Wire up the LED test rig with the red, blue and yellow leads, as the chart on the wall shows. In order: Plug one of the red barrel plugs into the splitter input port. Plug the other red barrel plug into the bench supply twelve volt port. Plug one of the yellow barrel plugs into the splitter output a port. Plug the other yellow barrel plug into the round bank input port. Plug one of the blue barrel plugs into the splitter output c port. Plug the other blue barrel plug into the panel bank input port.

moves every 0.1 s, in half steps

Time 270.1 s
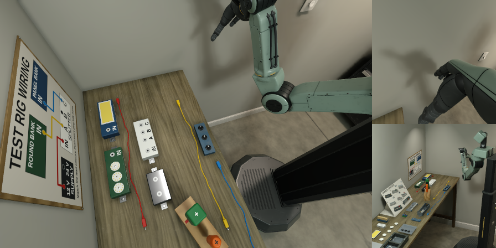C561 R540607424462590521543497590115t519487648i527625649m505626650r484626645e593627352

hold
Rm500498500
Ri497500500m500477498r500488501
Ri495500500m501448482r500451492
Ri493500499m502436455r502430465
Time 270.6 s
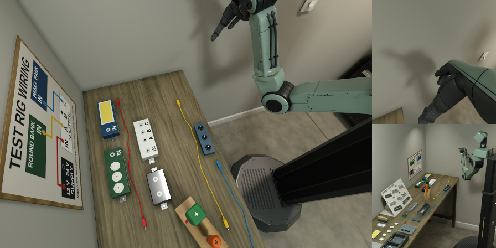C561 R540607424462590521543497590098t519487648i523624649m506584639r483590642e593627352

Rm502455450r503442438
Rm502481465r503474446
Rm501496487
Rm500499493r500500491
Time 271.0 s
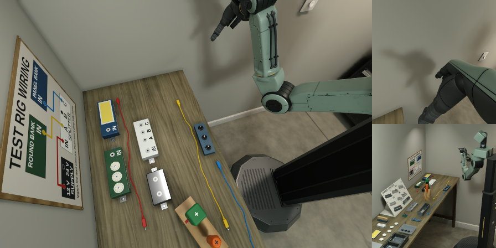C561 R540607424462590521543497590081t520487647i520621650m508553595r486548581e593627352

Ri500501500m500500495
R500498500t500503501i500497500m500500496
R498496499500498500500t500507501i500493500
R498496499500496500500t500510501i500491500
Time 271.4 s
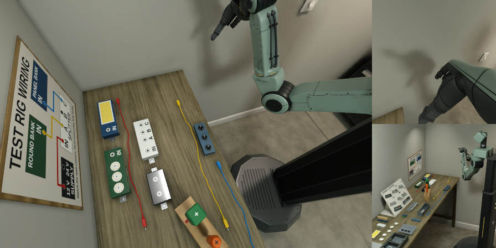C561 R540606424462590520542497591072t520492649i520615650m508553590r486548579e593627352

R500496497500496500500t500511500i500491500
R497500492503494500500t500510500i500490500
R489504485504490501500t500510500i500490498
R475516468509484502500t500510500i500489492
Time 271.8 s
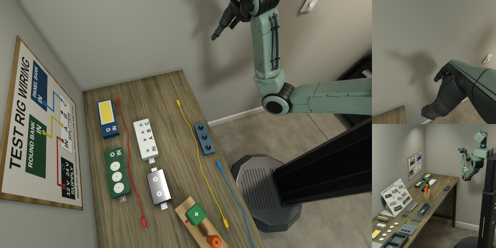C561 R538607421460589520536495593052t520506649i520601649m508553590r486548579e594628351

R459532446515476505500t500510495i501490486
R452546430518470507500t501511488i502491484
R449550424518468507500t501510484i502492489
R449550422516468509500t501507486i501491495
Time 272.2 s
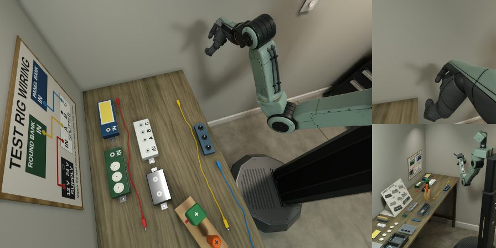C561 R527616406452585522515484598031t521520635i522588631m508553590r486548579e601639338

R449548422515468510500t501507491i501490499
R450544420513468509500t501508496i501494500
R451540418512468508500t501510499i501495500
R451534416509466508500
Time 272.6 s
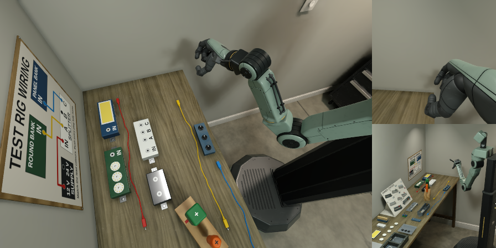C561 R516625388442580517492474596017t522530629i523579631m508553590r486548579e611648326

R454530413506464508500t500502500
R455524411505464507500t500501500
R455518411502464504500t500502500
R457512410500464503500t500500499i500498499
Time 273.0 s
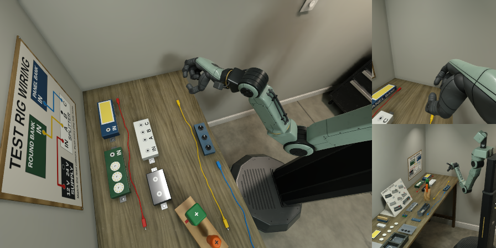C561 R505630367437577503468470590013t522533629i524578631m508553590r486548579e617652319

R459506407500462500500t500503498i500495498m500500497r500500498
R462500406498462496500t500500499i500499500m500500499r500500501
R465492406497464495500t500503499i500498499m500500499r500500499
R466488405497464492500t500500501i500503501m500500502r500500501
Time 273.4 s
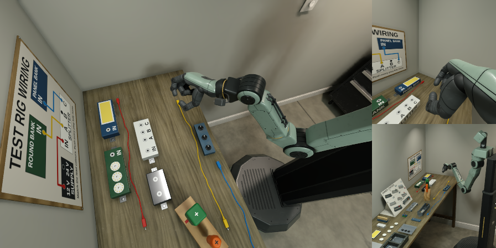C561 R497630345441579486444472578010t522535628i524576630m508552588r486548579e615651317

R468486406496464489500
R470486406496464486500m500500501
R472486404497464485500
R473490403499466483500
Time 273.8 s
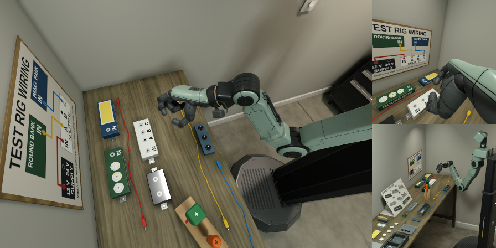C561 R491628323455584470423480560012t522535629i524578631m508552590r486548579e606647315

R473496403500468482500
R473504403500468482500
R474512401502468483500
R474522401503468484500
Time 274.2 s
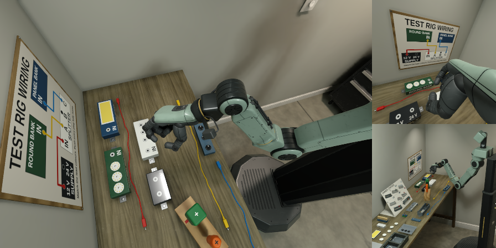C561 R486630301475590463409491540012t522534629i524578631m508552590r486548579e595641311

R473532406505470485500
R471542409502474489500
R471550411502476491500
R474560417504476493500
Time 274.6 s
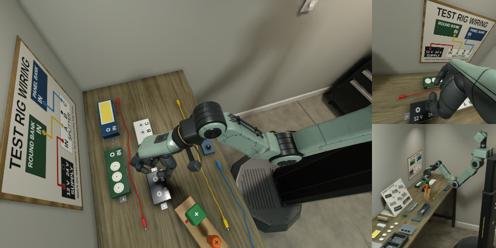C561 R481640281491592462402499520012t522534629i524578631m508552590r486548579e589636305

R472566423503478497500
R472572428501480498500
R474576432501482498500
R471578438500480500500
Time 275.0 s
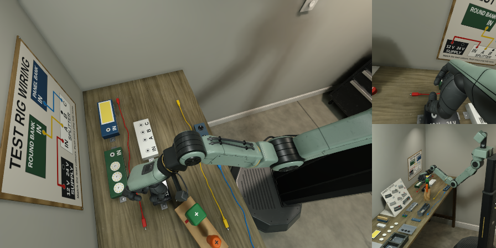C561 R475656265500593463400501504012t522534629i524578631m508552590r486548579e586634299

R473580445499480502500
R482564463497484503500
R490536484499490504500
R496512499500496503500
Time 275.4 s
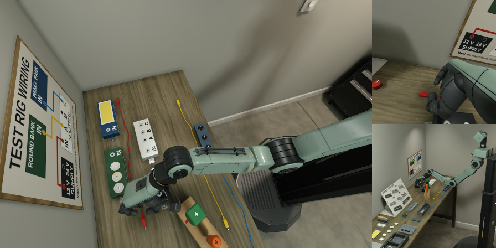C561 R472667257503593463400500492012t522534629i524578631m508552590r486548580e584632297

hold
R499500502500500500500
R499502502
hold
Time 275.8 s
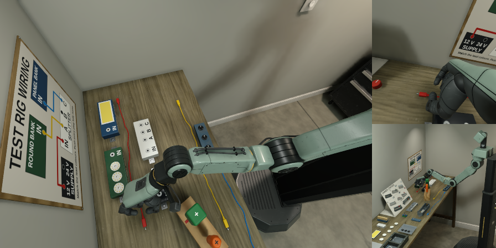C561 R472668258503593463400500492012t522534629i524578631m508552590r486548580e583631297

hold
R501500498497500500500
R500510482490500499500
R501522469483500498500
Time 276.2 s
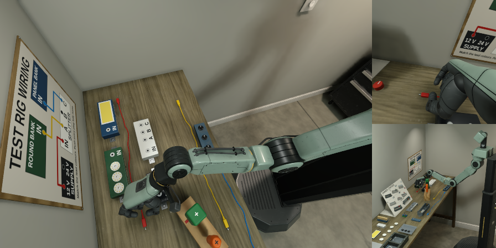C561 R472669255504591458400500492012t522534629i524578631m508552590r486548580e583631297

R499536473482502500500
R499544486484502500500
R501536496
R500520500
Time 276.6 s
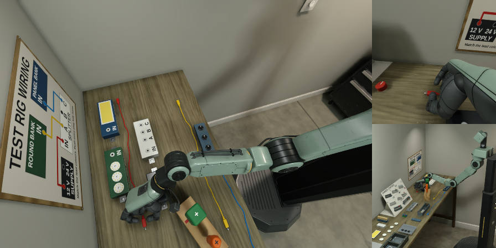C561 R472677252504587450400500493012t522534629i524578631m508552590r486548580e584632298

R500512500499500502500
R500508500
R500504500
hold
hold
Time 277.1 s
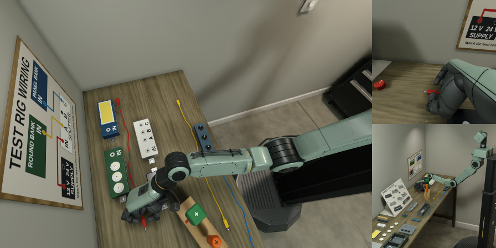C561 R472678252503586450400500492012t522534629i524578631m508552590r486548580e585633298

R500500500
R500502500
hold
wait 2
R500502500
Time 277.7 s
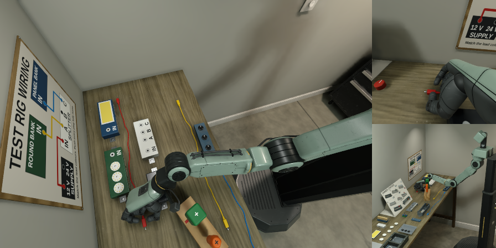C561 R471679252503586450400500492012t522534629i524578631m508552590r486548580e585633298

hold
hold
R500500500
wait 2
R500502500
hold
R500502500
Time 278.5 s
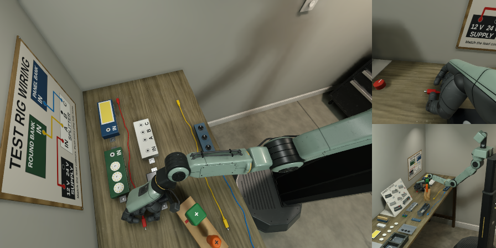C561 R471679252503587450400500492012t522534629i524578631m508552590r486548580e585633298

hold
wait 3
R500502500
hold
hold
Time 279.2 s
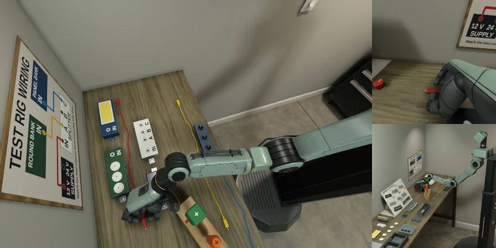C561 R471680252503587450400500492012t522534629i524578631m508552590r486548580e585632298

hold
R498498499500492500500
R497500497500482500500
R497508497500482500500
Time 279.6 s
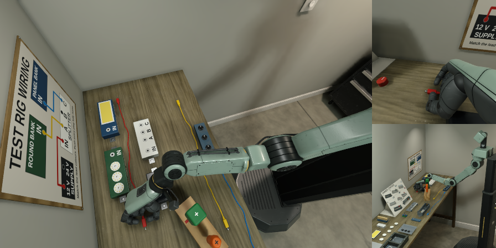C561 R471680251508587450401500484012t522534629i524578631m508552590r486548580e582630298

R500520500500486500500
R500520500500492500500
R500516500
R499512502
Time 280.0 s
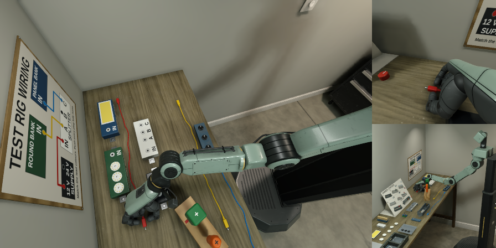C561 R471684251510587451402500479012t522534629i524578631m508552590r486548580e579627299

R502508501500500500500
R500504500
R500504500t499500500
hold
hold
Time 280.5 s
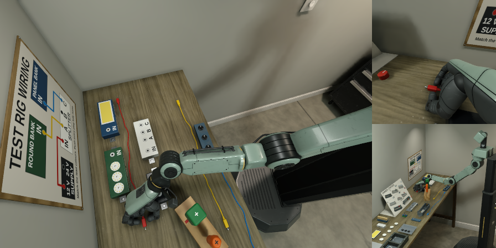C561 R471684251510587451402500479012t523534628i524578631m508552590r486548579e579627299

Rt499503500i500496500
Rt499505500i500495500
Ri500495500
Ri500495500
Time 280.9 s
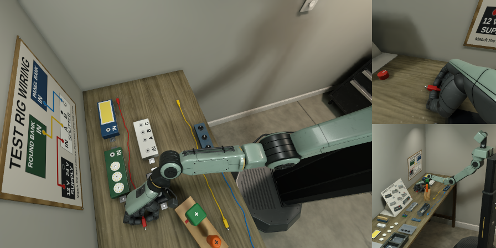C561 R471684251510587451402500479005t523539628i524573631m508552590r486548580e579627299

Ri500495500
Rt499501500i500495500
Rt500502500i501495500
Rt499499500i500499499
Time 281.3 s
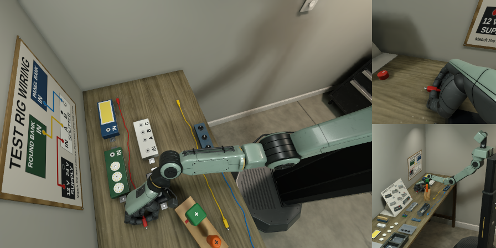C561 R471684251510587451402500479002t523539628i524569631m508552590r486548579e579627299

Rt500506498i501493497m500500498r500500499
Rt501513494i503487493m500500496r500500496
Rt502518492i504483491
Ri503484490m500500496r500500496
